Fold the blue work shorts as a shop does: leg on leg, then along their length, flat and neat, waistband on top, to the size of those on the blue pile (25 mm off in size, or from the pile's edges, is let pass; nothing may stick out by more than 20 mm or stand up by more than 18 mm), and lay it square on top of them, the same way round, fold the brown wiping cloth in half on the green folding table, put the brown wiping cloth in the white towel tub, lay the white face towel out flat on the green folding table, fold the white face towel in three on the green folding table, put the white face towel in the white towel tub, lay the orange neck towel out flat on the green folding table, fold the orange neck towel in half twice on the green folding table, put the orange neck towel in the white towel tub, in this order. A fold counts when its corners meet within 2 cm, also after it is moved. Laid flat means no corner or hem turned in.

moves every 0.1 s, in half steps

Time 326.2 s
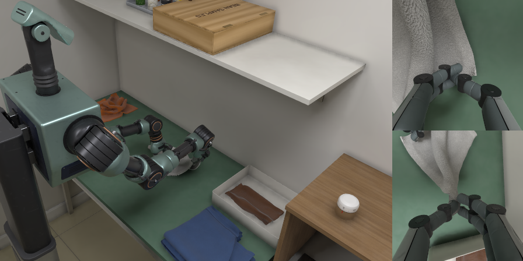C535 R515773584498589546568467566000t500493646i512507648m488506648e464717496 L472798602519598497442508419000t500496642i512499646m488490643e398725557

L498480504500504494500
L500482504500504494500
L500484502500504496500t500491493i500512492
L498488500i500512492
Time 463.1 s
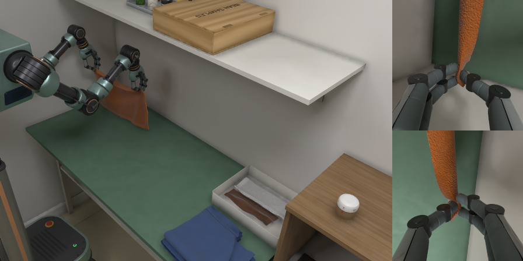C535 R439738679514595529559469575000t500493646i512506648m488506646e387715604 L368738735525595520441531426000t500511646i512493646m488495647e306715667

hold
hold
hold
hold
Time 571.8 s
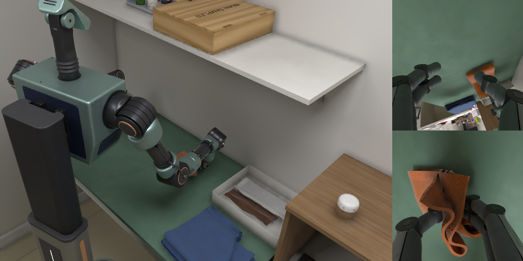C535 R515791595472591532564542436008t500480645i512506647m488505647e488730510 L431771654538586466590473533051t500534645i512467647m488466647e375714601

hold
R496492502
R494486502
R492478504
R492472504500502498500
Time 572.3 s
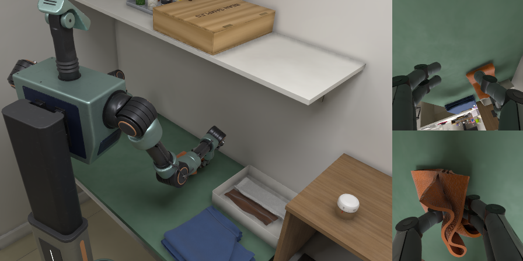C535 R514788596472591532564542436008t500480645i512506647m488505647e487730510 L431771654538586466590473533051t500534645i512467647m488466647e375714601

R492466508502502498500
R490462508
R490460508502500498500
R490460506502502498500
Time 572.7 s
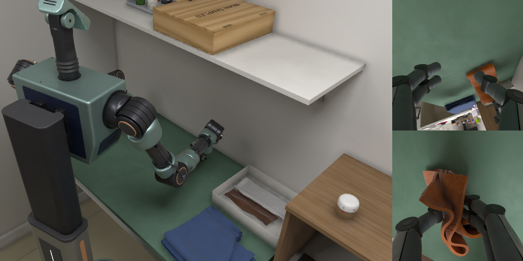C535 R512781598474591533564542436008t500480645i512506647m488505647e486730511 L431771654538586466590473533051t500534645i512467647m488466647e375714601

R492460504502502498500
R494460502
R496458504502500498500
R496458504502502498500
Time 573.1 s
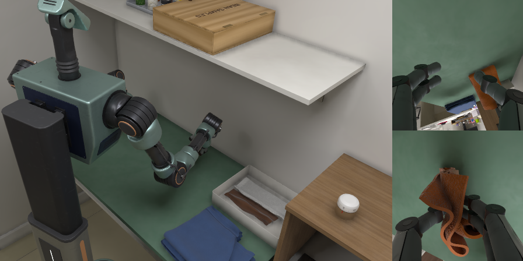C535 R511772599475591534564542436008t500480645i512506647m488505647e485730511 L431771654538586466590473533051t500534645i512467647m488466647e375714601

R496458504504502498500
R498460504
R498460502502502498500
R500458502
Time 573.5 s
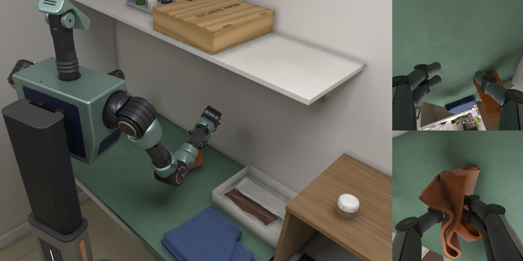C535 R511764600477590536564542436008t500480645i512506647m488505647e485730512 L431771654538586466590473533051t500534645i512467647m488466647e375714601

R500458500502502498500
R502460500
R504460498502500500500
R510460494502500498500
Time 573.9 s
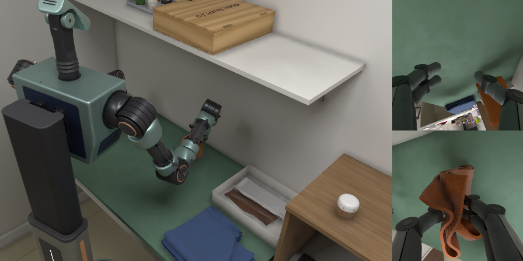C535 R511755601479590538564542436008t500480645i512506647m488505647e487729513 L431771654538586466590473533051t500534645i512467647m488466647e375714601

R514460490502500498500
R516460490502502500500
R516464488502502500500
R518466486502500498500
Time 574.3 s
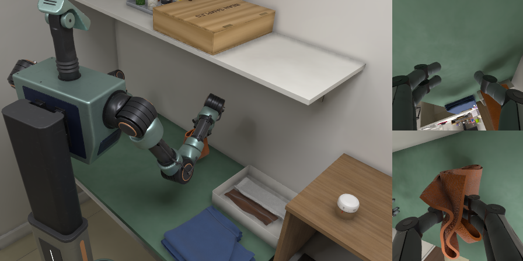C535 R514748599480590539564542436008t500480645i512506647m488505647e492727512 L431771654538586466590473533051t500534645i512467647m488466647e375714601

R520468484502500498500
R520472484
R522476484
R524478482
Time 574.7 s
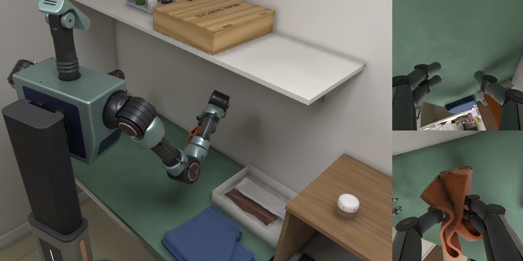C535 R520741596481590540564542436008t500480645i512506647m488505647e498725510 L431771654538586466590473533051t500534645i512467647m488466647e375714601

R526480478
R528480477
R528484477
R524488480
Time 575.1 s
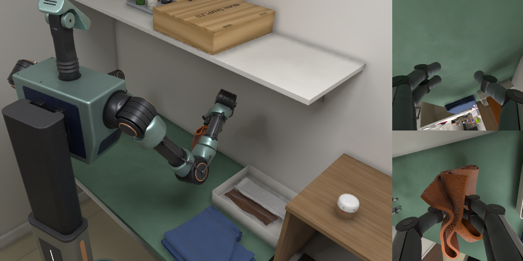C535 R526738592481590540564542436008t500480645i512506647m488505647e505722505 L431771654538586466590473533051t500534645i512467647m488466647e375714601

R520492484
R514494488
hold
hold
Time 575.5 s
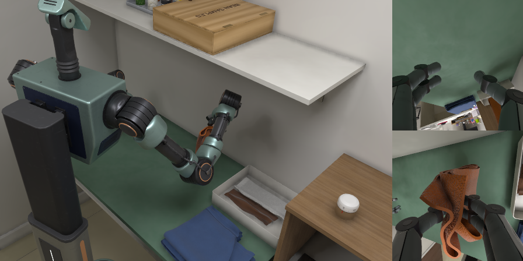C535 R529737589481590540564542436008t500480645i512506647m488505647e508720502 L431771654538586466590473533051t500534645i512467647m488466647e375714601

hold
hold
hold
hold
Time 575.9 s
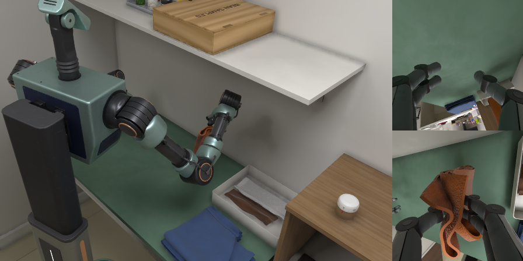C535 R529737589481590540564542436008t500480645i512506647m488505647e508720503 L431771654538586466590473533051t500534645i512467647m488466647e375714601

hold
hold
hold
hold
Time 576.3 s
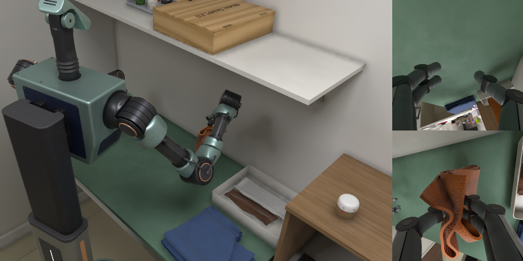C535 R529737589481590540564542436008t500480645i512506647m488505647e508720503 L431771654538586466590473533051t500534645i512467647m488466647e375714601

hold
hold
hold
hold
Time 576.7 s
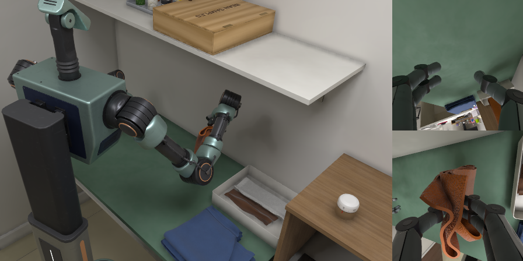C535 R529737589481590540564542436008t500480645i512506647m488505647e508720503 L431771654538586466590473533051t500534645i512467647m488466647e375714601

hold
hold
hold
hold
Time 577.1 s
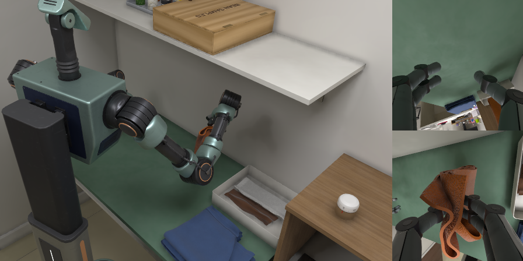C535 R529737589481590540564542436008t500480645i512506647m488505647e508720503 L431771654538586466590473533051t500534645i512467647m488466647e375714601

hold
hold
hold
hold
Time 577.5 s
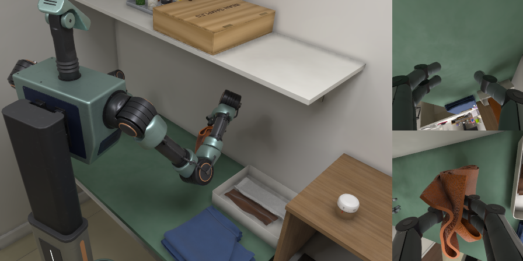C535 R529737589481590540564542436008t500480645i512506647m488505647e508720503 L431771654538586466590473533051t500534645i512467647m488466647e375714601

hold
R502498492
R506498488
R514496482
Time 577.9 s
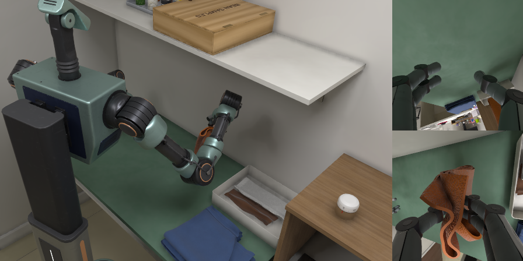C535 R530737588481590539564542436008t500480645i512506647m488505647e509720501 L431771654538586466590473533051t500534645i512467647m488466647e375714601

R520496474
R527498470
R529498469
R531498467
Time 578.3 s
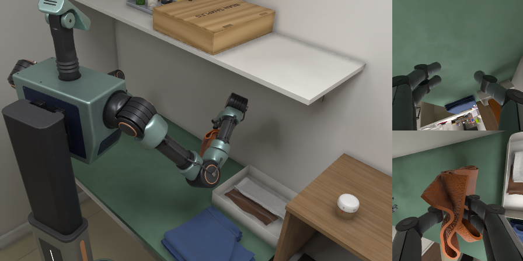C535 R536737583481590540564542436008t500480645i512506647m488505647e514716494 L431771654538586466590473533051t500534645i512467647m488466647e375714601

R531498467
R531498467
R529498469
R529498467
